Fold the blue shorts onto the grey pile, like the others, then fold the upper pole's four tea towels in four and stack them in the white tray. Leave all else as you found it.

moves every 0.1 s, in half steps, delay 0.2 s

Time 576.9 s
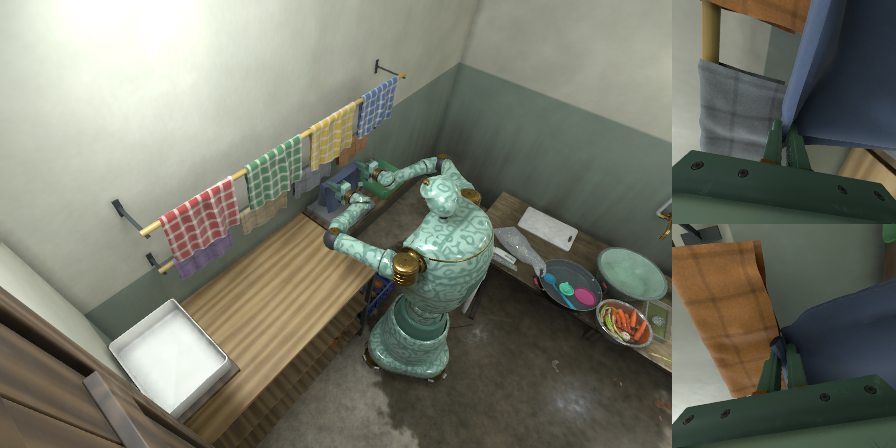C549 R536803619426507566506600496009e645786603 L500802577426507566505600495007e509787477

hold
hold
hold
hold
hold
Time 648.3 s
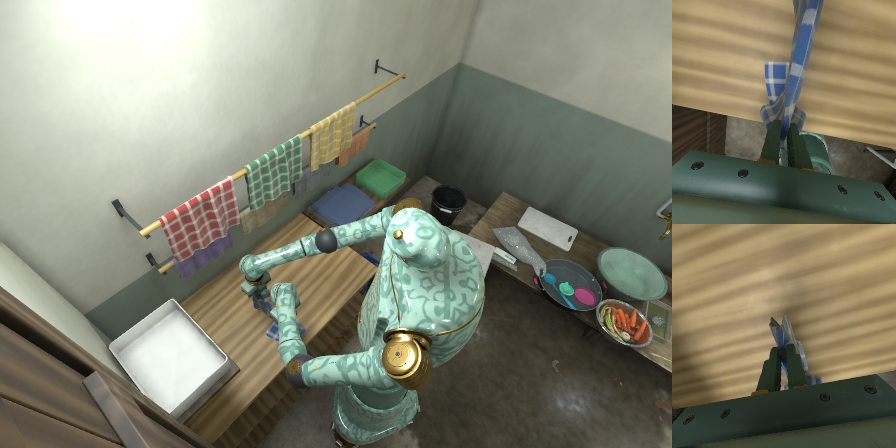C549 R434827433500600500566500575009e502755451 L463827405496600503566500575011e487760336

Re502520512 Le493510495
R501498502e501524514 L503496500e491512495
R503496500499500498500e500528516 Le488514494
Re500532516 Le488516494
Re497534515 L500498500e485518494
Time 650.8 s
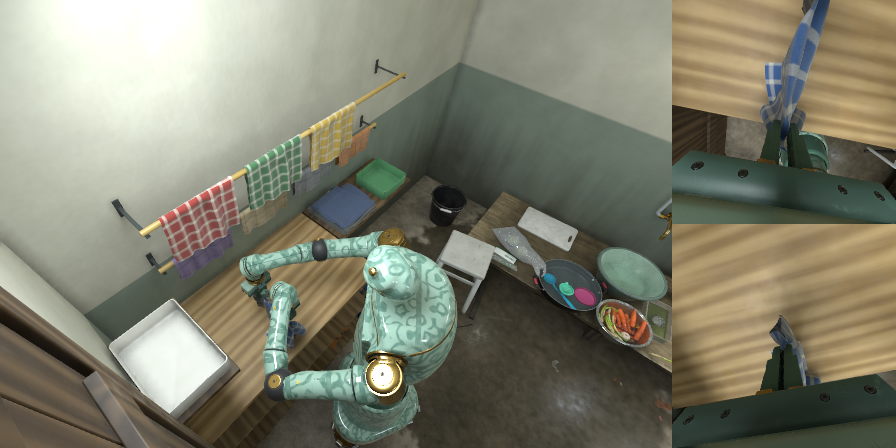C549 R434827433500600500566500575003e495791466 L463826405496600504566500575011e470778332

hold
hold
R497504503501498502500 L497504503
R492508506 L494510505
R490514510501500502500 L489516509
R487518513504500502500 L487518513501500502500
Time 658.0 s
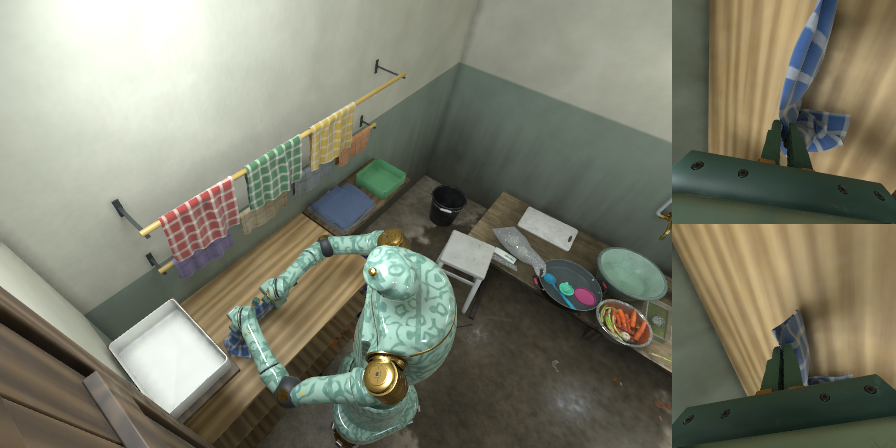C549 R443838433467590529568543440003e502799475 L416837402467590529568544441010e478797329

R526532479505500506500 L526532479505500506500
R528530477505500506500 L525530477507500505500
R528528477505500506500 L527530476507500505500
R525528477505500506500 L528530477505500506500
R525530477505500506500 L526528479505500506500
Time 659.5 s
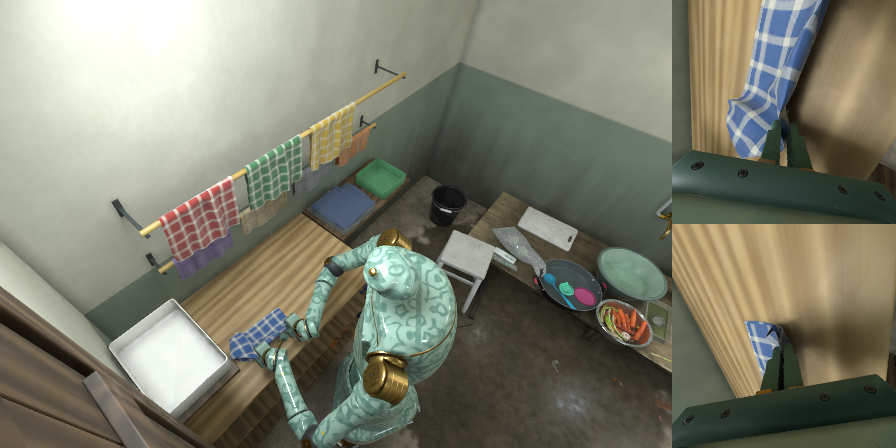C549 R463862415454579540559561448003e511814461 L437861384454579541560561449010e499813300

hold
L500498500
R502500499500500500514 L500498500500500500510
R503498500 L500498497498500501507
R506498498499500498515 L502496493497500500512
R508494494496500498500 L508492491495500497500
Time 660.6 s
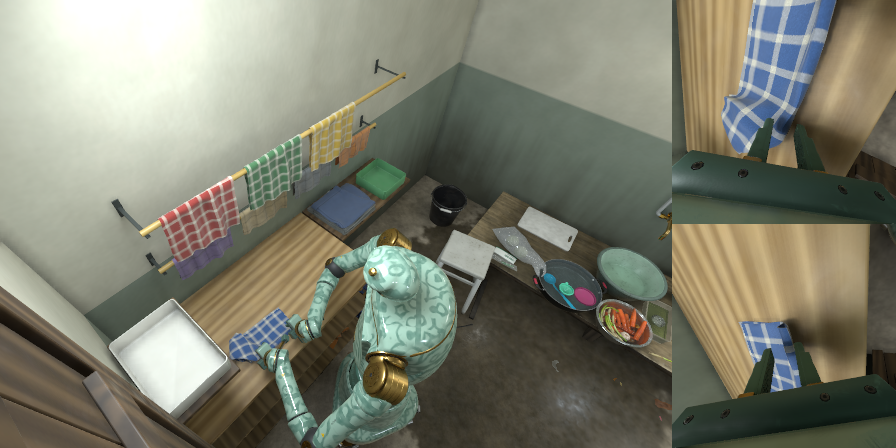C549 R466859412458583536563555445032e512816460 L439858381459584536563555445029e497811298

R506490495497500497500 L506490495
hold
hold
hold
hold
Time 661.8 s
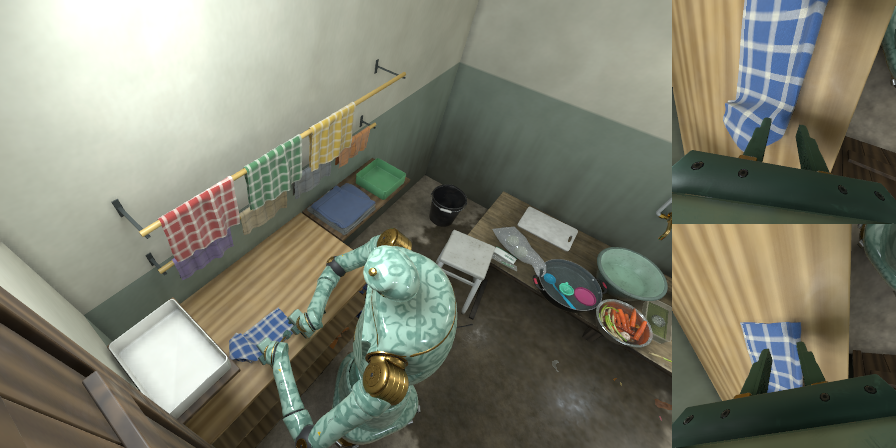C549 R470852414465589530572546447035e513815466 L443851383466589530557545431035e492807302

R521476535499484483500e480456555 L513476528483530501500
R519480536499484483500e486458553 L513482528483530501500
R518486537499482486500e495462553 L511488530483532501500
R515490537499478486500e503468552 L510490531486534501500
R513490538500476487500e515480547 L508492532488534502500
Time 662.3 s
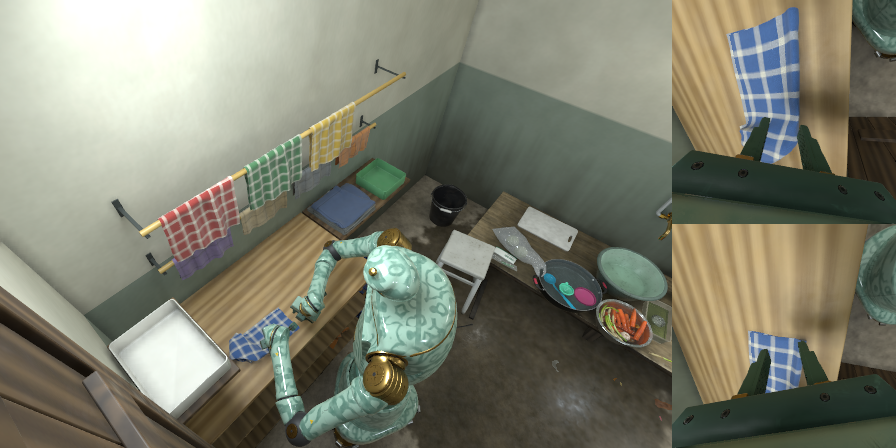C549 R475845423473593523584535459039e509804481 L446845390473593524534532411039e484802311

R512490540498476488503e524492545 L508494535490532503503
R512494540498474488500 L506494536490532503500
R510494541500474490500 L505494537488534502500
R508492542500476490500 L502494537488534502500
R508494545498476488500 L502494537491534502500
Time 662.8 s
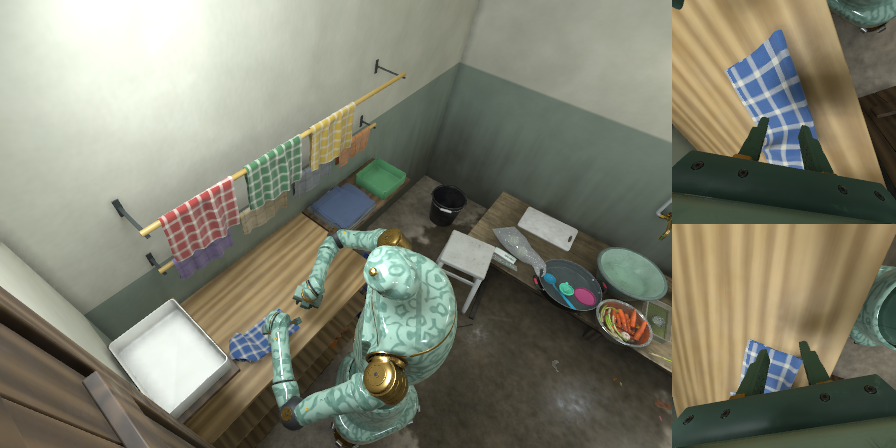C549 R478843434479596516595524480042e515801493 L448844400478596520504521402042e480800321

R505496547498474488500 L502496540491534502500
R504496546500474490500 L500496541490534503500
R504496546500476490500 L499498542490534503500
R504498546500476490500 L496498539490532503500
R502500537499480493500 L497498531491526502500
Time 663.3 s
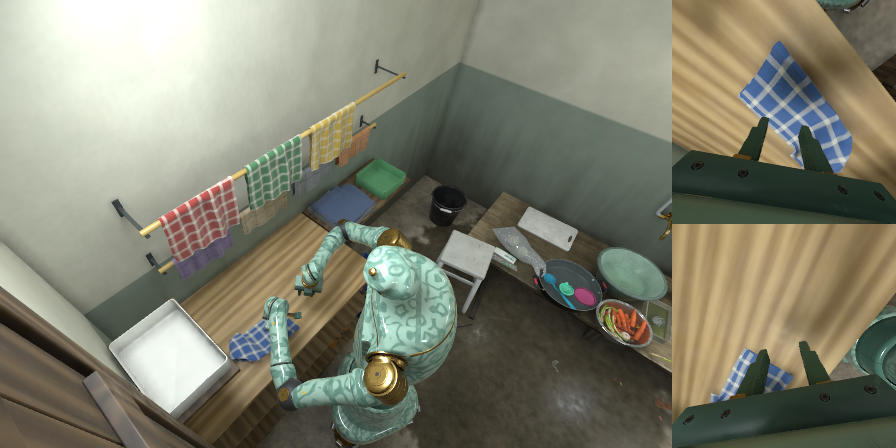C549 R480841446485598511599515503042e523798503 L448843410483597516472511405042e477796334

R500500526501486494500 L499498521496518501500
R500498513 L499498511
hold
R500500500500500500500
hold
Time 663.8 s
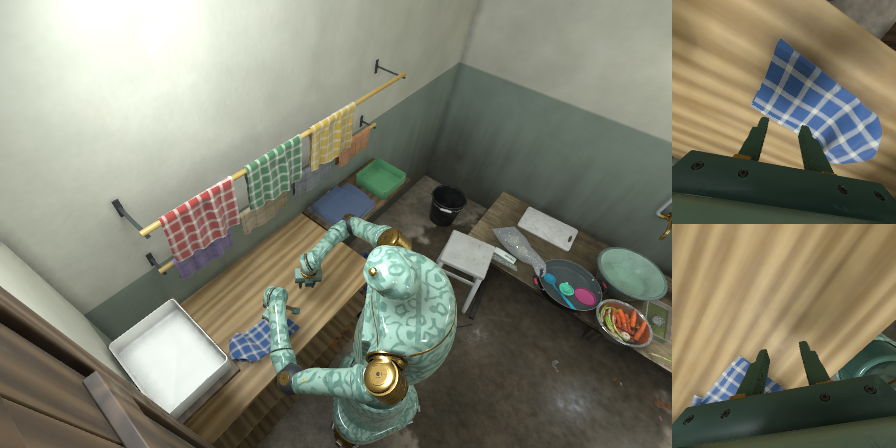C549 R480841454490599509598509516042e527797507 L447843417484598514456505410042e477794341

hold
R504498507499496498500e510504502 L504506507498504501500
R506498513499492498500 L505514516497510500496
R506500521497488497500 L509522526496514498500
R507500525498484494500 L508528532494516499496
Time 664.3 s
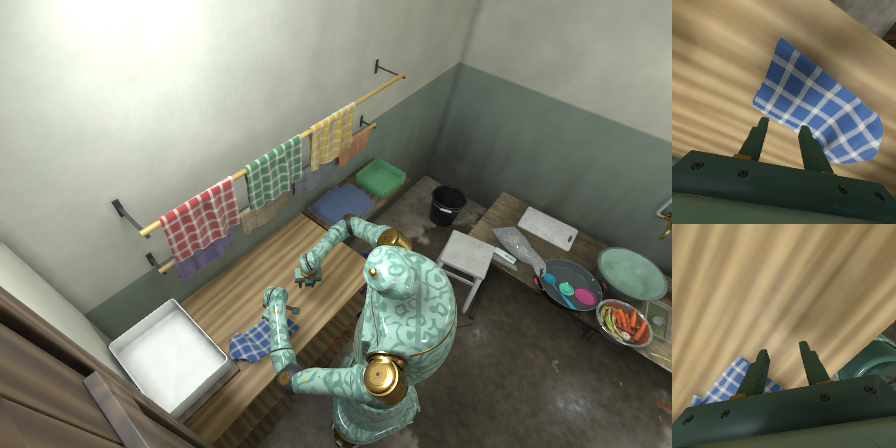C549 R480841455490599509598508518042e529797507 L447844418484598513454505411042e478795343

R507498528498484494500 L507534531496516501500
R506498526496484495497 L507536525497516500497
R507500525496482495500 L506536521497516500500
R507500525498482494500 L505538519496516501500
R505498525496480493500 L505540516497512500500
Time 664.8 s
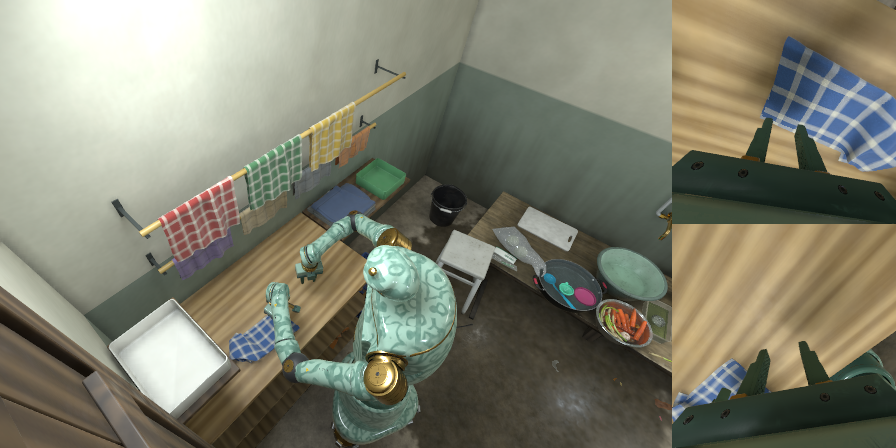C549 R482841462494600504594504533039e535796512 L449854426488599511440501420032e481796353

R505500522494480492500 L504538512497508500500
R505500516495484494500 L504532507499506498500
R505498509496490495500 L501522504500504500500
R501498504499494498500 L501510502
hold
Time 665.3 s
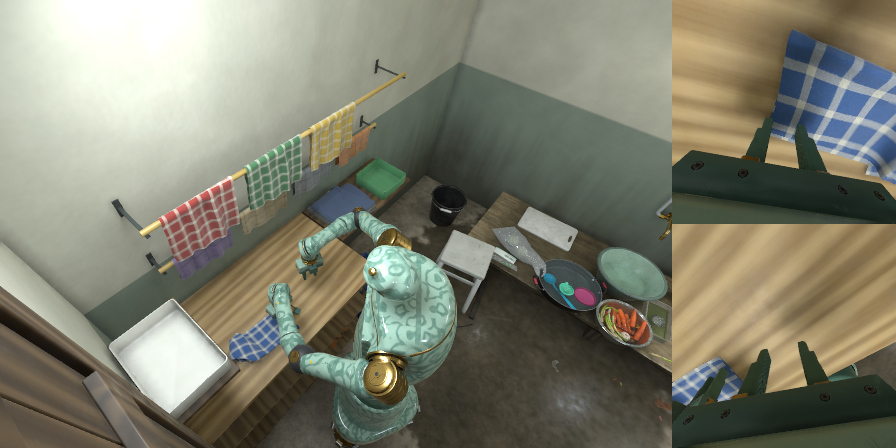C549 R483841467500600500588500547039e538794514 L450863429489599509434500425032e485798359

hold
hold
L500500500
L500502500
L500504500
hold
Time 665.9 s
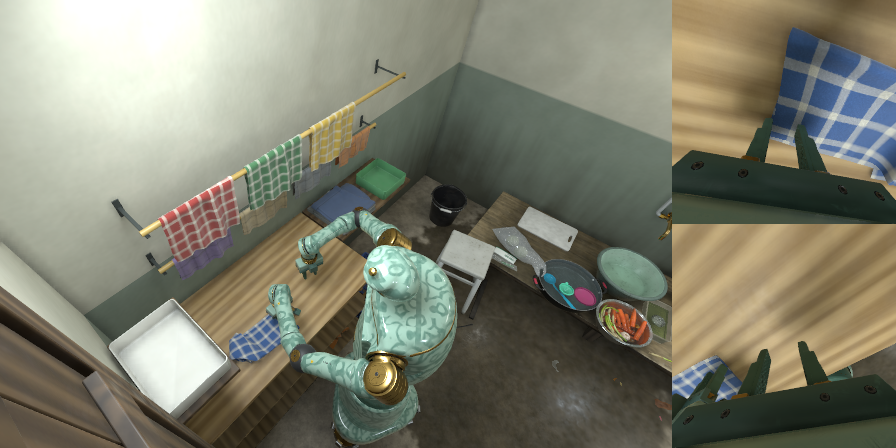C549 R483841467500600500588500548039e538794514 L450864429489599509434500425032e485798359

L500502500
L500504500
hold
L500502500
L500504500
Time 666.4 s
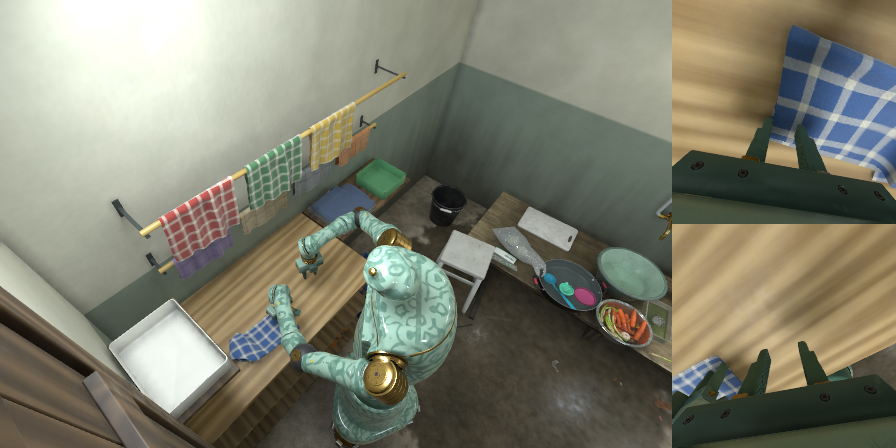C549 R483841467500600500588500548039e538794514 L450865429489599509434500425032e486799359

hold
hold
L500502500500500500497
hold
hold
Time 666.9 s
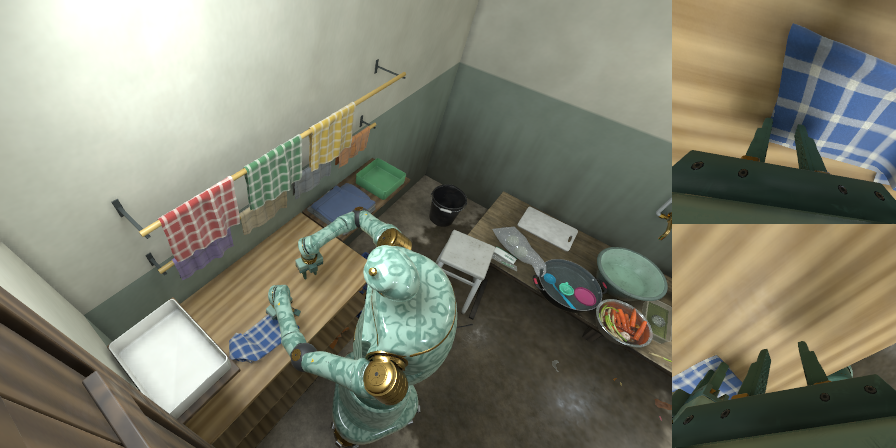C549 R483841467500600500588500548039e538794514 L450865429489599509434500425032e486799360

hold
hold
hold
L502502499500500500492
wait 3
L500502500500500500494
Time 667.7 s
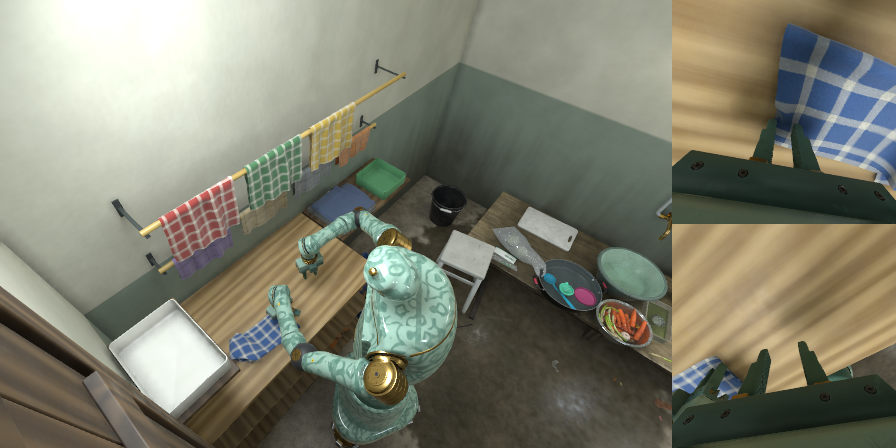C549 R483841467500600500588500548039e538794514 L450865429489599509434500425022e486799360

hold
hold
hold
L502504499500500500494
hold
hold
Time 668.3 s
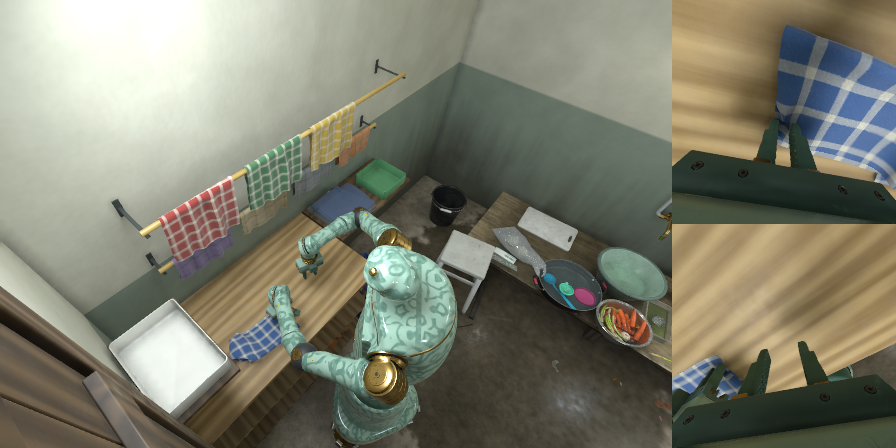C549 R483841467500600500588500548039e538794514 L450865429489599509434500425011e486799360

L500502500
L500502500498500501496
hold
L500504497500500500503
hold
L502502499500500500495
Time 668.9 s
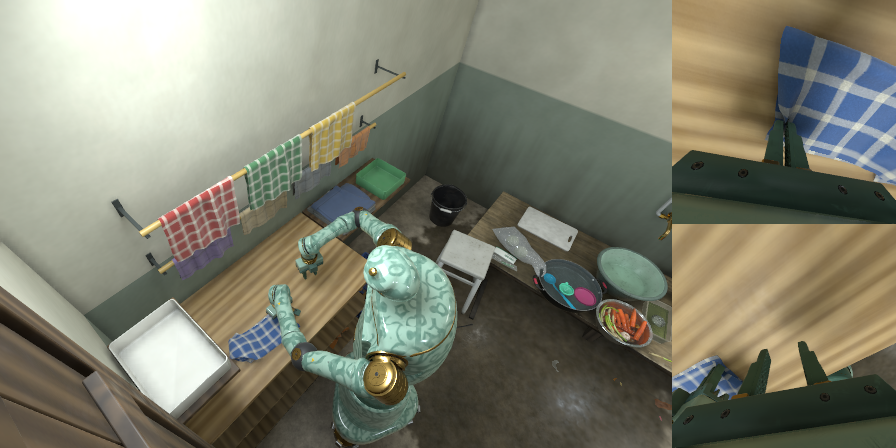C549 R483841467500600500588500548039e538794514 L450865429489599509434499425005e486799360

hold
hold
L502504499
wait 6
L500494497
L499488496
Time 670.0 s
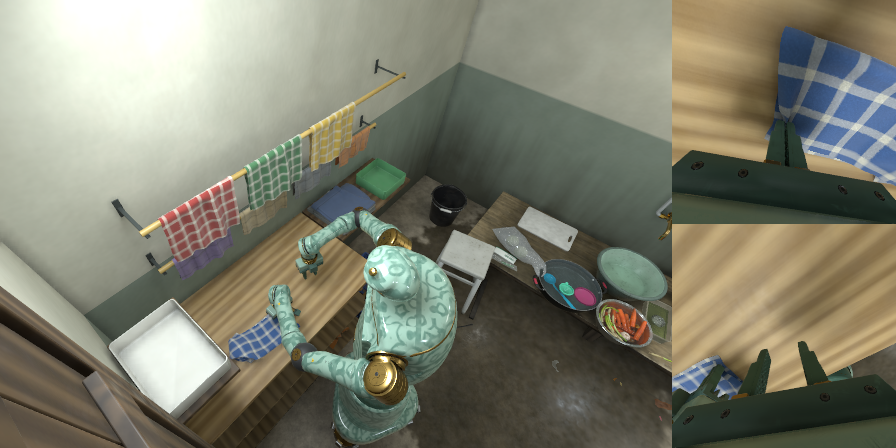C549 R483841467500600500588500548039e538794514 L450865429489599509434499425002e486799360

L498478494502498499500
L499472493500496497500
L499468493
L499468496500498500500
L500474497500498500500
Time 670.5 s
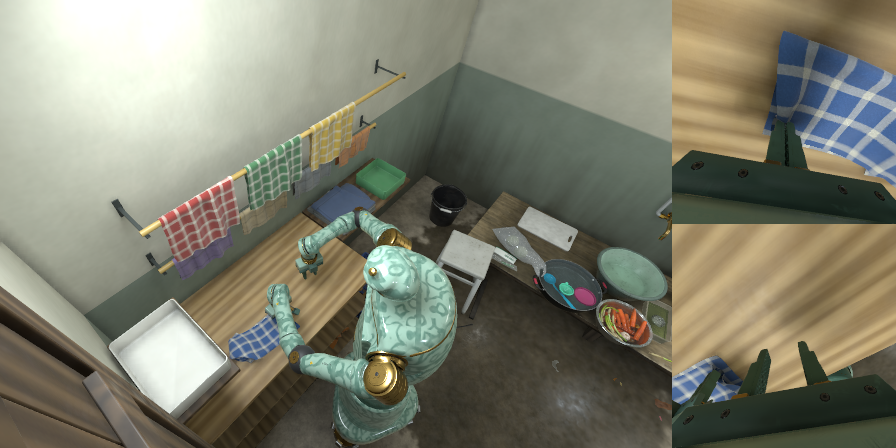C549 R483841467500600500588500548039e538794514 L449860428490599509435500424002e484797357

L500484497
L500492497
hold
hold
hold
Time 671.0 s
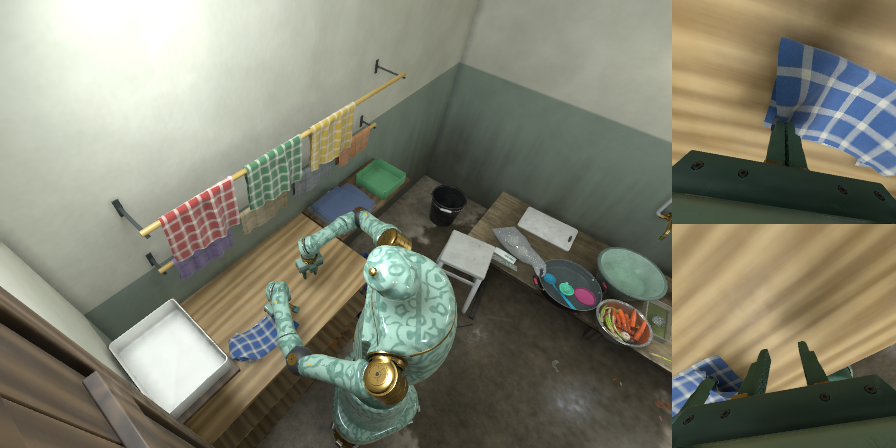C549 R483841467500600500588500548039e538794514 L449856427490599509436500423002e483796356

hold
L501498502500498500500
hold
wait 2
R500500500 L501494494502492499500
R498500501500498500500 L500488490502484499500
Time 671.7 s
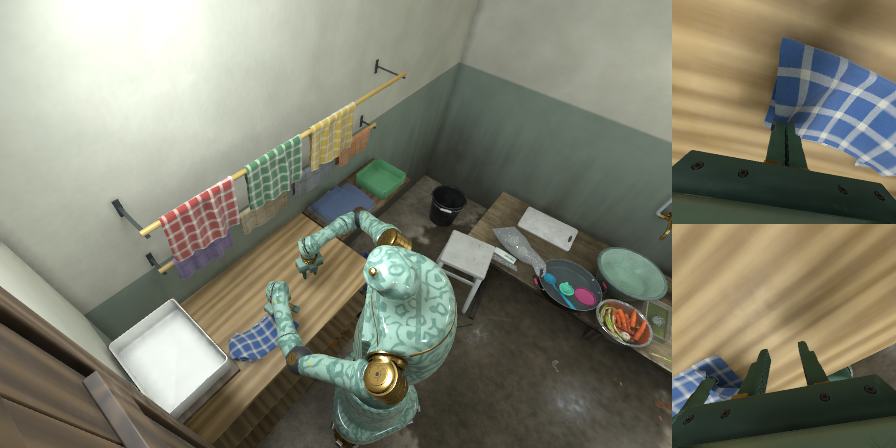C549 R483841467500600500588500548039e538794514 L449856427490599509437500423002e483796356

R497498503500496500500 L499482486503474497500
R497498503500494500500 L498480481502468496500
R496498501500494500500 L498478481502466496500
R494500502500496500500 L499478483502464496500
R494500502500494500500 L499480483503464497500
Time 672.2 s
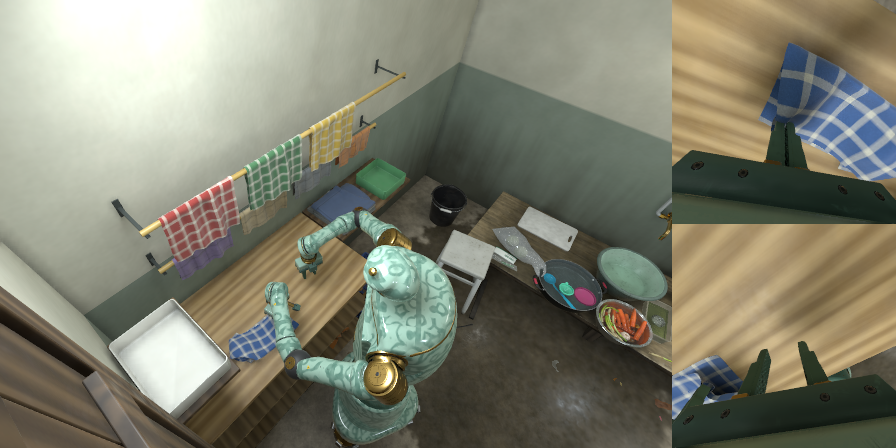C549 R483841468500600500586500551039e538794514 L449852424490599509454504411002e481796351

R494500499500494500497 L500480482503464497500
R494498499500494500500 L500482482503466495500
R494498499 L500482482503466495500
R494500499500496500500 L502484483502464496500
R494500499500494500500 L505486483502464496500
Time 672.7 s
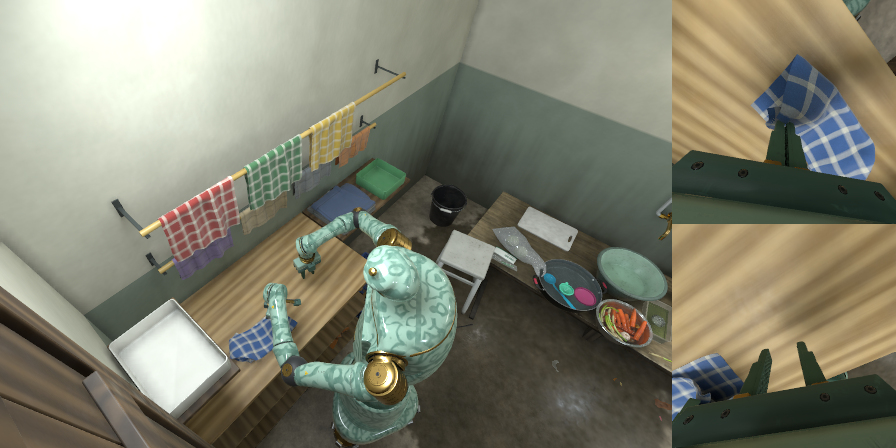C549 R481841468500600500583500555036e536794513 L449846419490599510486508401002e479795346

R494498499501494502500 L505488483502464496500
R493498498501494502500 L506488485503464497500
R495500497500494500500 L506490485503466497500
R495500497 L506492485502466496500
R491500495500496500500 L507492484501464494500
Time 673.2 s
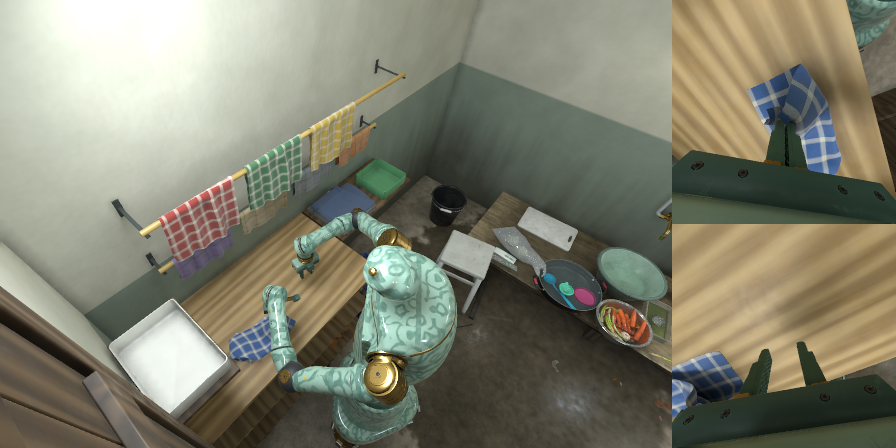C549 R479841468500600500580500560036e535795512 L450843415489599510520512403002e478795341

R489500493500494500500 L507492484502464496500
R489500493 L509494482502466496500
R490500490500496500500 L512494483502464496500
R486500489500496500500 L512494483502464496500
R484502487500496503500 L510494484502466496500
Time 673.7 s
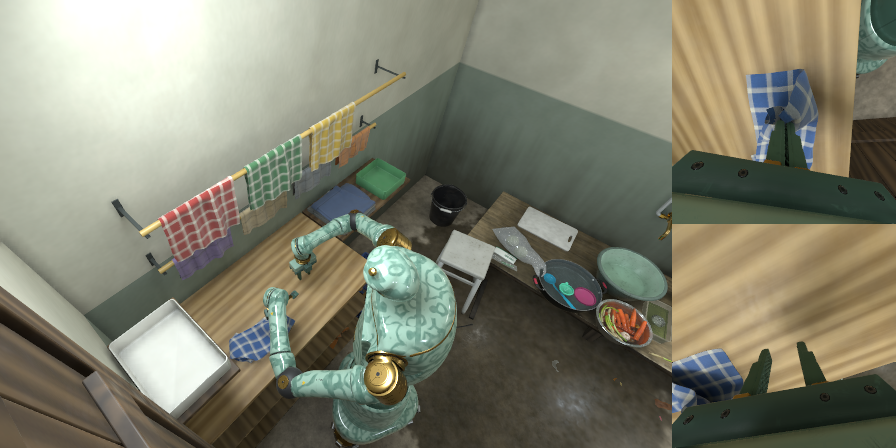C549 R476841467501600500578500563036e532796510 L452841411490599509551513415002e477794336

R483502485500496503500 L510494484501464494500
R485502484500494500500 L513494484501464494500
R483502485 L513496484502464496500
R483502483500496500497 L512496483502464496500
R483502483500496500497 L511496486502466496500
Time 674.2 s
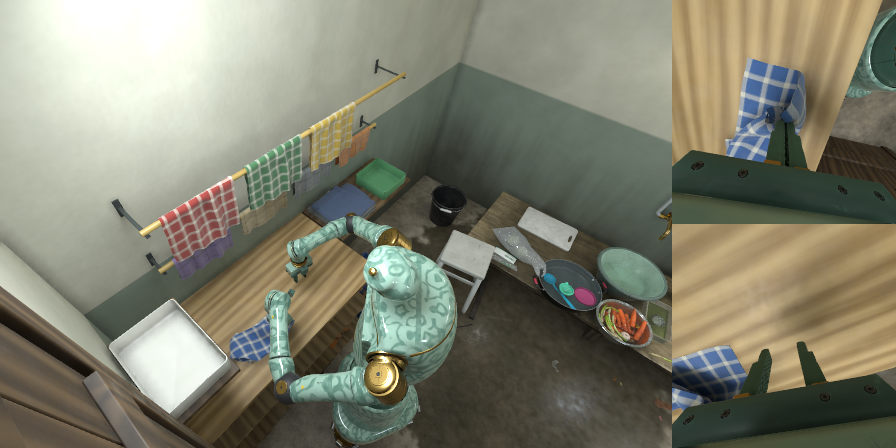C549 R472842463500600500575500566036e527797506 L455840406491599508577512437002e476793332

R483502483501494502500 L511496486502466496500
R483504483 L511498486502464496500e501502489
R484504480500496500500 L511498488502464496500
R484502480500496500500 L512498490502464496500
R485502481498496501500 L511498491501464494500
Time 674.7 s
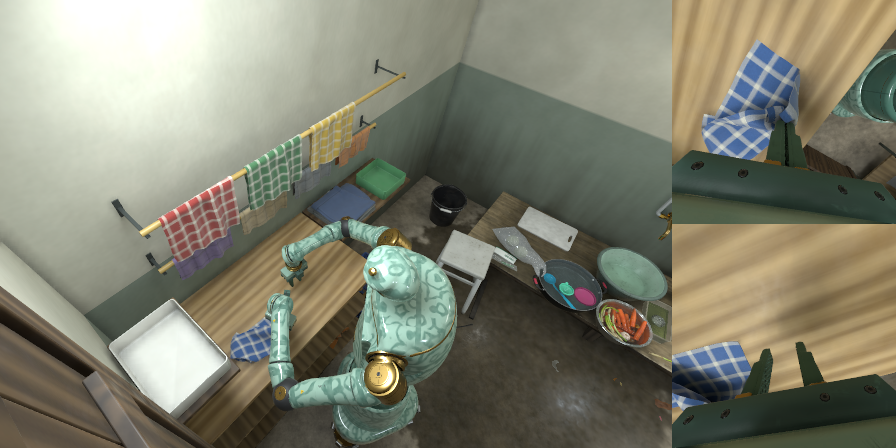C549 R467843458500600500572500569033e522799502 L458839403492599507594510466002e476793328

R485504481 L511500491499466496500
R485506479500498500500 L512500493500466497500
R484508477 L512500493500464497500
R484508477501496502500 L511500491499464496500
R484508477e487514475 L511500494499466496500
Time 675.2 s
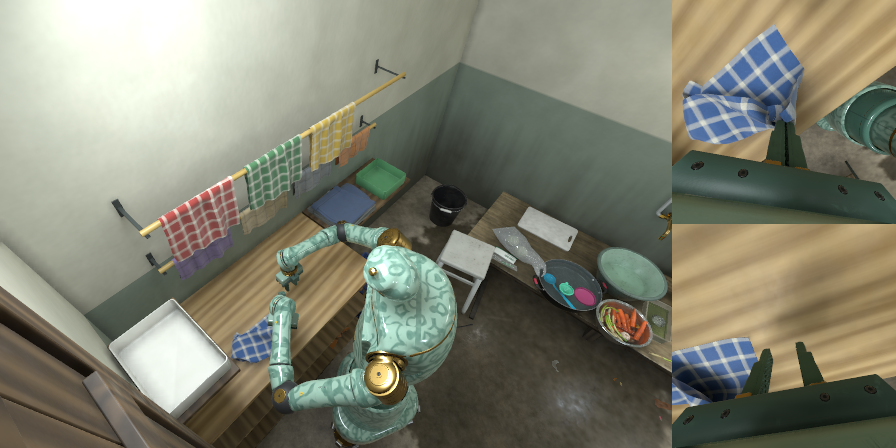C549 R463845453501600500570500571033e518800496 L461839400493600506600508499002e475791326

R485508476 L512500496500464497500
R484510474500498500500 L512502496500464497500
R483510473 L513502497500466497500e502502496
R483512473498498501500 L513502497502464496500
R483512473498498501500 L513502497500464497500
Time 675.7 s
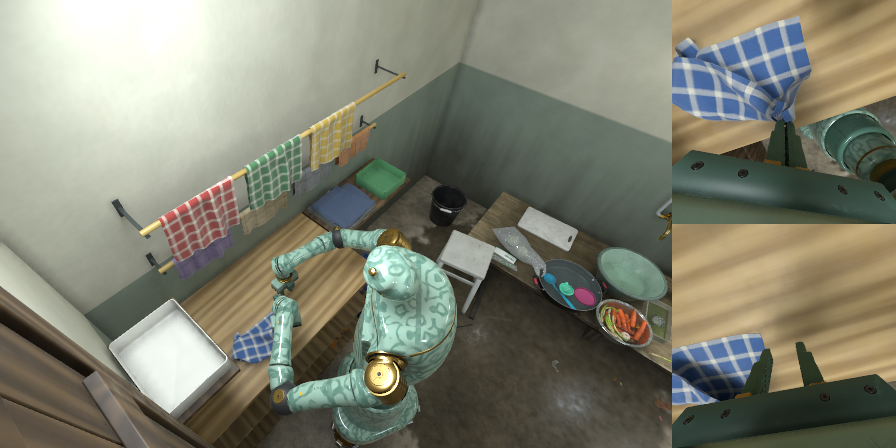C549 R458848446501600500569500573033e513803489 L463840399494600504595504532002e474790325

R484512471500498500500 L514502499500466497500
R483512470501496502500 L514504501500466497500
R482512468 L513504500500464497500
R483512470 L513504500500466497500
R488510476500498500500 L510502500500472497500
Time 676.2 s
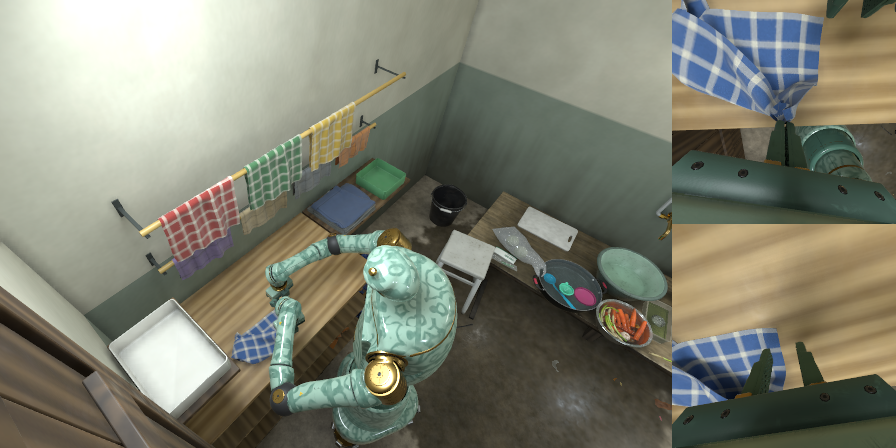C549 R453851439500600500567500574033e509805481 L467841399495600504579502561002e474789325

R493508482 L507502502500480497500
R495504491
L503500500
hold
hold
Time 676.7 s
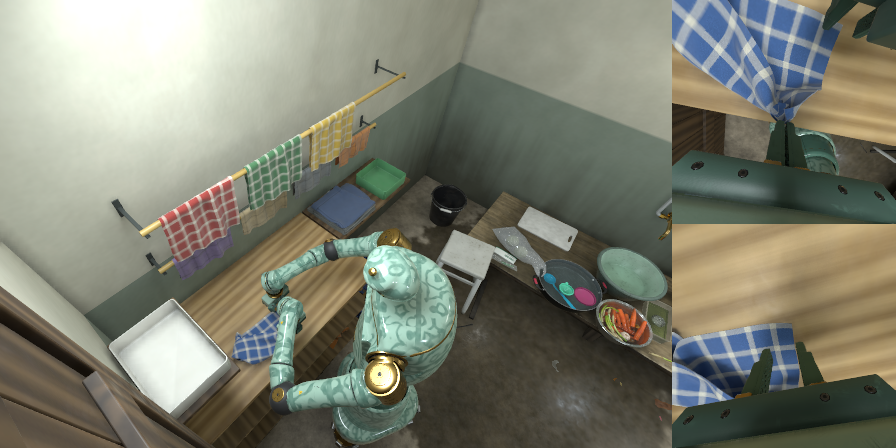C549 R450854434501600500566500575033e507805477 L469842399497600503566500575002e474789325

hold
hold
R503498500
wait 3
R502508499
R500516497
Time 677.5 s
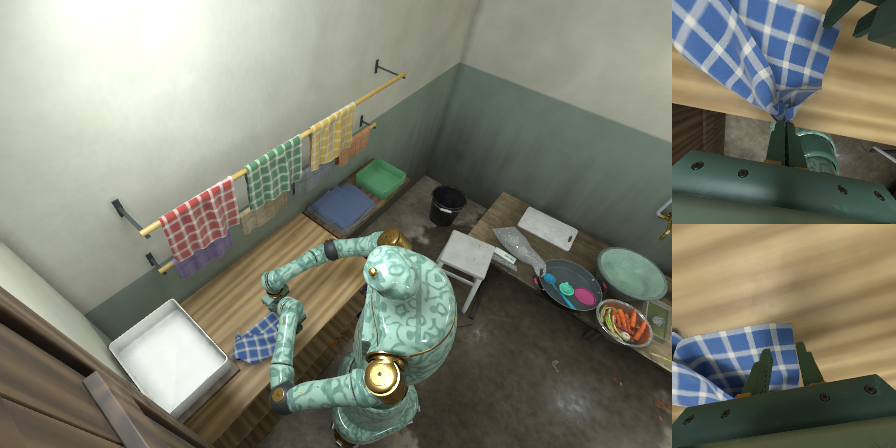C549 R451854434500600500566500575033e508805477 L469842399497600503567500575002e474789325

R499526496498500501500
R497530497
R499532496
R500532497501500502500
R499526498
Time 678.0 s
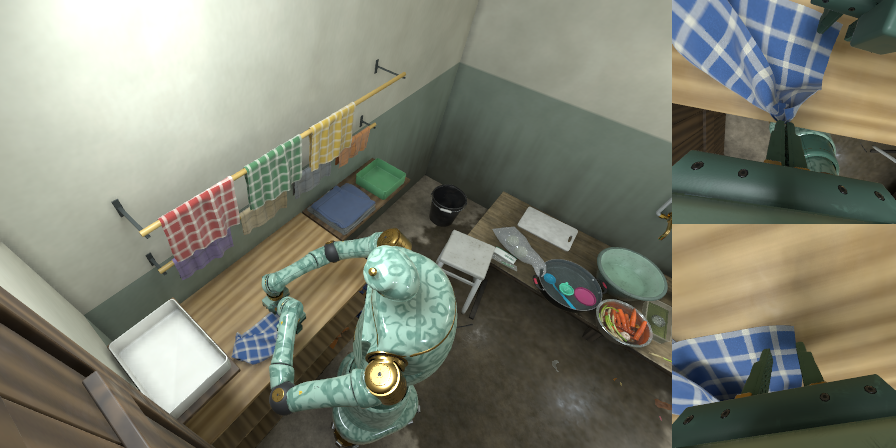C549 R450860433500600500566500575033e509808475 L469842399496600503567500575002e474789325

R499518498
hold
hold
hold
R503500500
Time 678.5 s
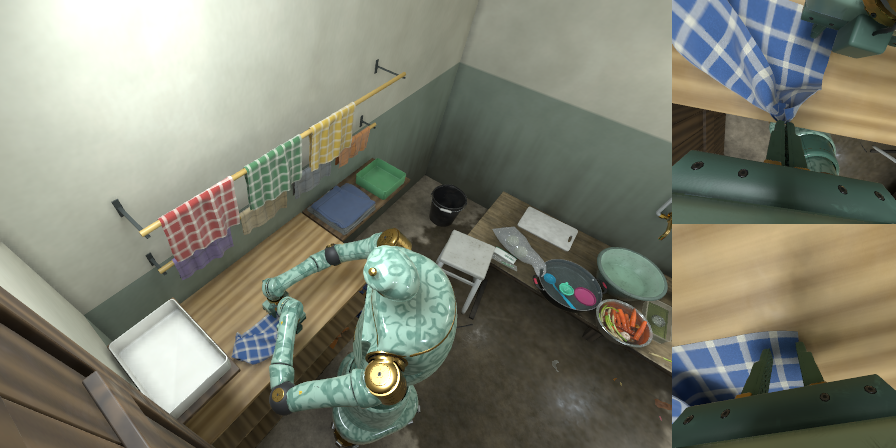C549 R450865433500600500566500575033e510809473 L469842399496600503567500575002e474789325

R503504500
R500504500
R500504500
R500504500
R502504499
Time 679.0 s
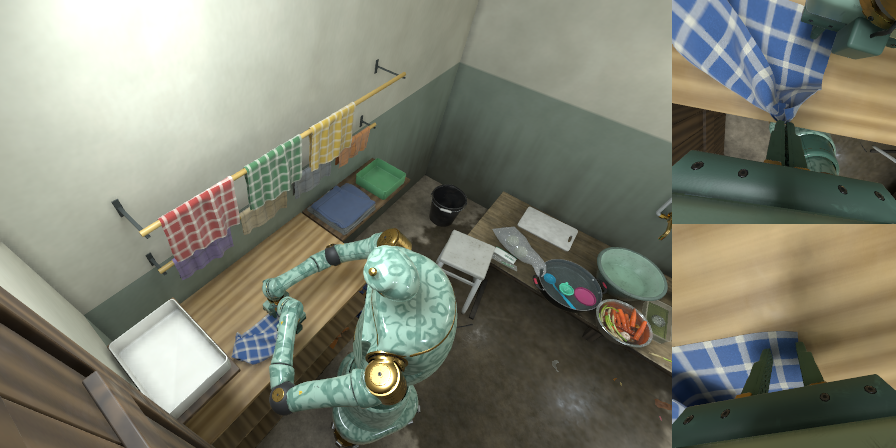C549 R450866433500600500566500575033e510809473 L469842399497600503567500575002e474789325

R502504499
R500504500
R500504500
R500506500500500500497
hold
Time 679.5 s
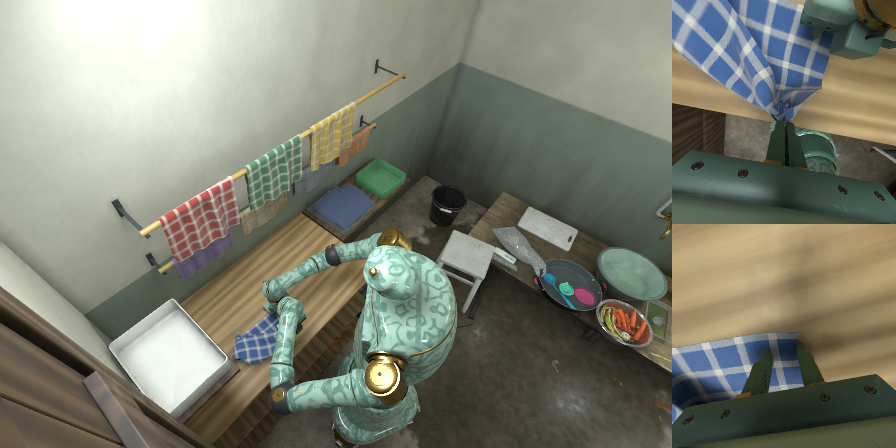C549 R450867433500600500566500575033e510810473 L469842399496600503567500575002e474789325

hold
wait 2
R501506502498500501490
R501504502498500501490
R502504499500500500503
hold
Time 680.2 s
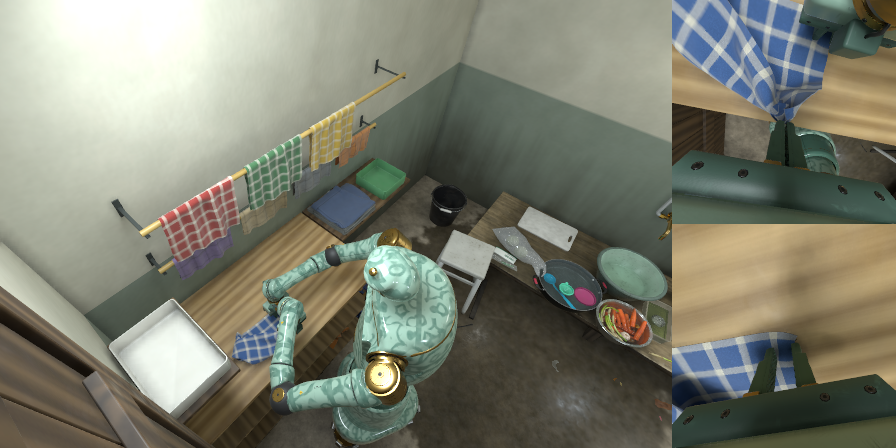C549 R450867433499600500566500575021e510810473 L469842399496600503567500575002e474789325

R503504500500500500490
R503504500499500498490
R500504500499500498504
R500504500
R501504502500500500490
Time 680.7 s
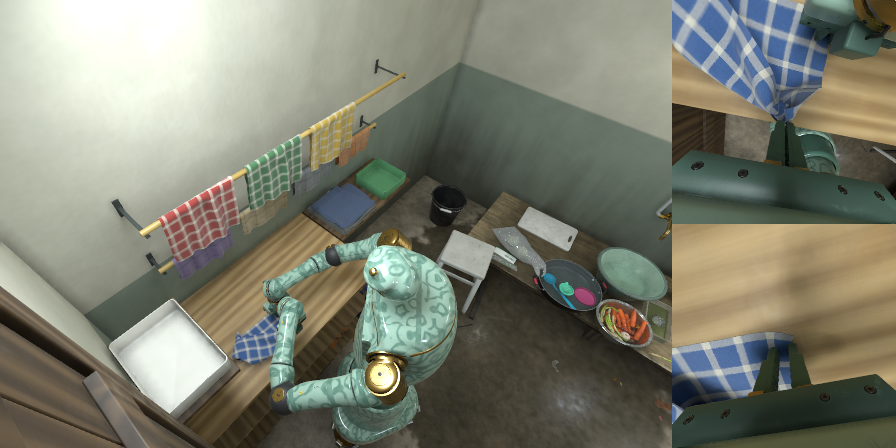C549 R450867433500600500566500575018e510810473 L469842399496600503567500575002e474789325

R501504502500502500490
R501504502500502500503
hold
R503504500500500500494
R503504500500500500494
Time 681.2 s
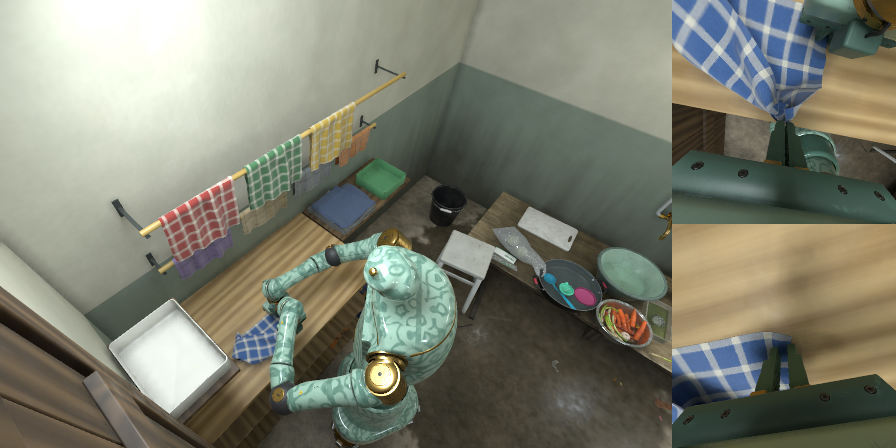C549 R450867433500600500566500575011e510810473 L469842399496600503567500575002e474789325

R501504502500500500506
hold
R501506502500500500495
hold
R501504502
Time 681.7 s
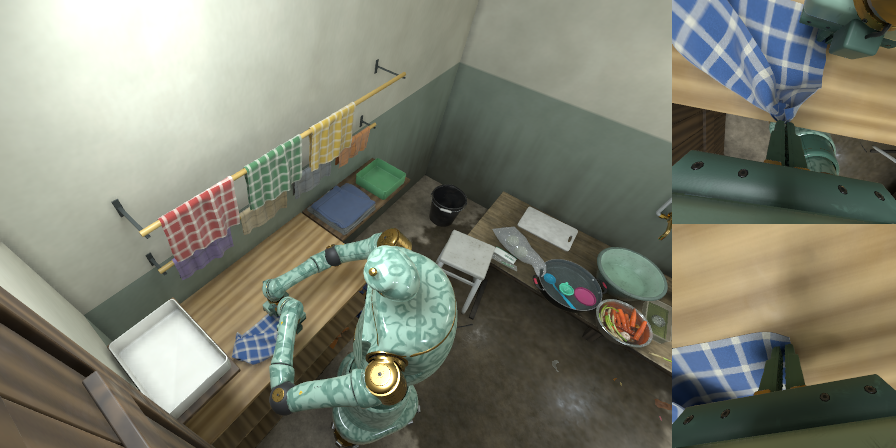C549 R450867433499600500566500575006e510810473 L469842399496600503567500575002e474789325

hold
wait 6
R500496500500500500510
R502490499
R500486497
R497484497502500499528
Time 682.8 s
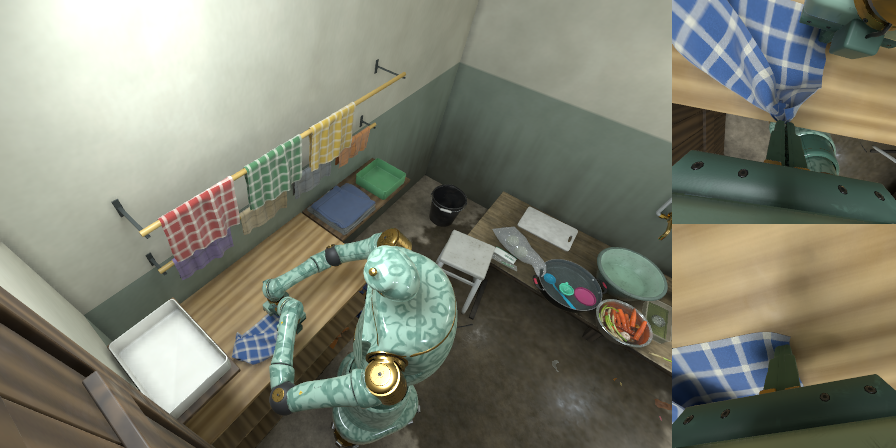C549 R450866433499600500566500575010e510810473 L469842399497600503567500575002e474789325

R495488491
R493492488500500500513
R493496488
R494498489
hold
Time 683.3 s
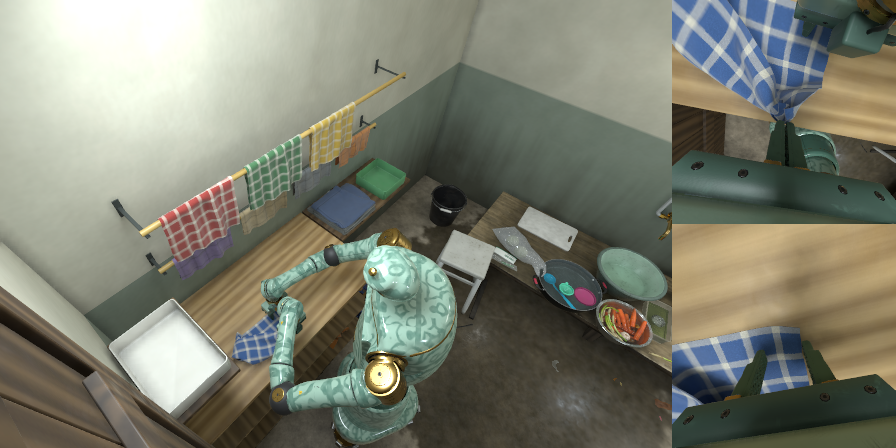C549 R448864431500600500566500575050e508808471 L469842399496600503567500575002e474789325

hold
hold
R500504500
R499508498
R497508497499500498500
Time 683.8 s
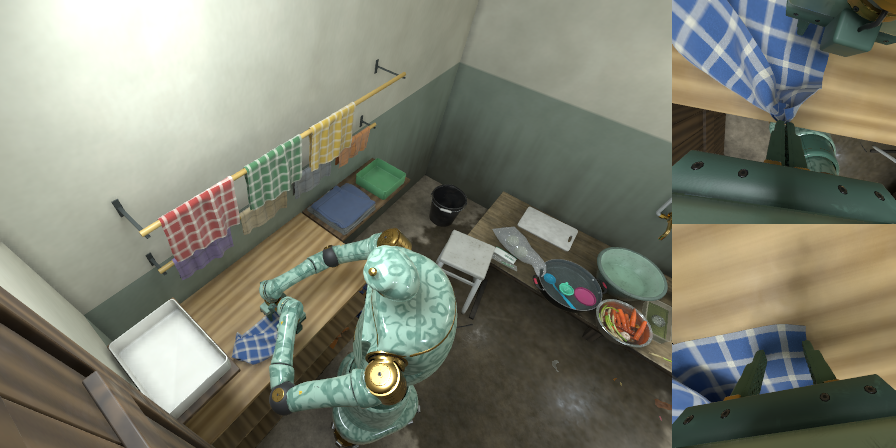C549 R448864430500600500566500575050e507808470 L469842399496600503567500575002e474789325

R497508497
hold
hold
hold
R500500500
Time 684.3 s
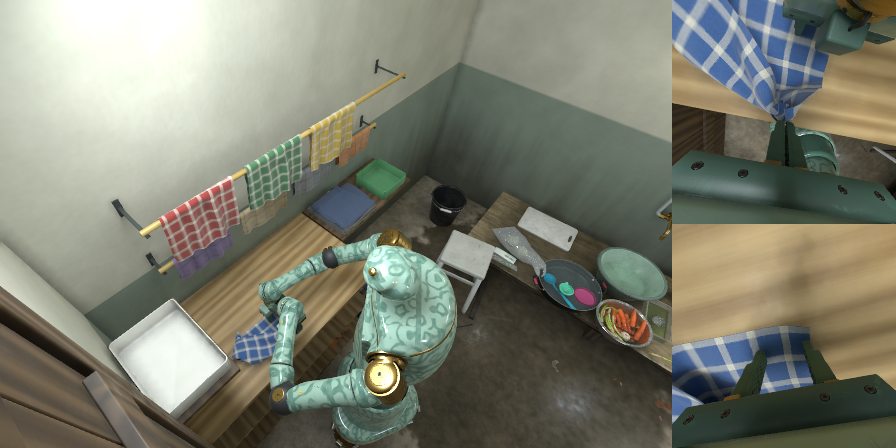C549 R447866429500600500566500575050e507808469 L469842399496600503567500575002e474789325

R500504500
R500506500
R500506500
R502504499
R502504499
R502506499
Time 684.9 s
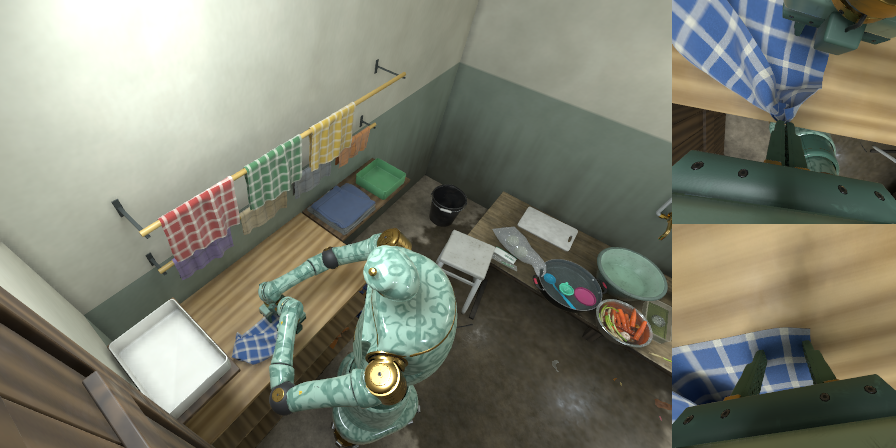C549 R447867429500600500566500575050e507809469 L469842399496600503567500575002e474789325

hold
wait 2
R502506499500500500490
R503506500500500500490
R501504502
R501504502498500501503
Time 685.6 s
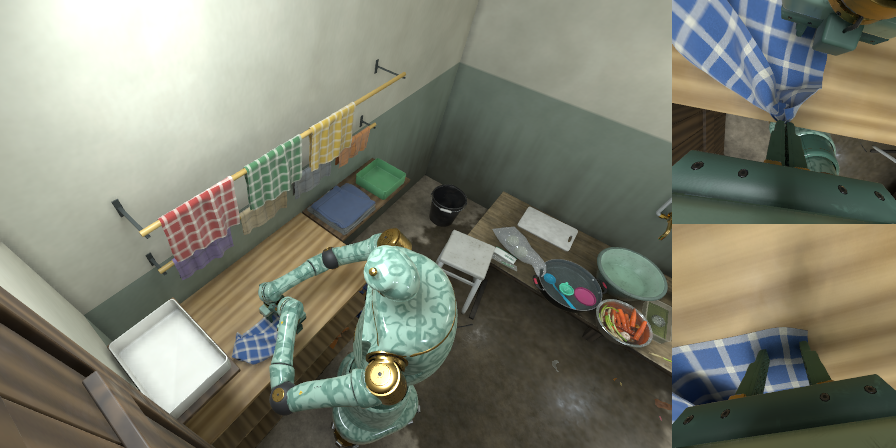C549 R447867429500600501566499575040e507809468 L469842399496600503567500575002e474789325

R501506502498500501495
R501506502500500500490
R502504499
R502504499499500498504
R502504499499500498496
